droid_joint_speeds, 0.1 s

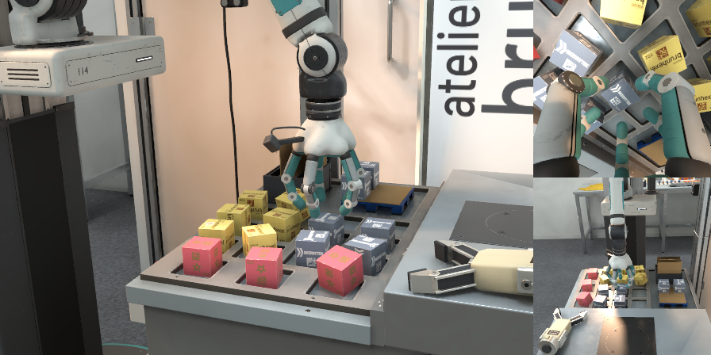R joints -6 48 103 1 29 -82, 581 52 76, 1 0 -100, 5 100 0, 68, tips 0 -42 147, 40 -13 147, 24 34 146, -25 34 147, -40 -13 147. Torso joints 694. Base. Camera 979 -973 446, -43 86 -28, 90 43 -4

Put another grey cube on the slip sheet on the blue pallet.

[-0.02, 0.17, -0.07, 0.00, -0.10, 0.02, 0.62, 0.000, 0.030, 0.000, -0.030, 0.010, 0.000, -0.020, -0.030, 0.000, 0.020, -0.030, 0.000, 0.030, 0.010, 0.000, 0.001, 0.000, 0.000, 0.00]
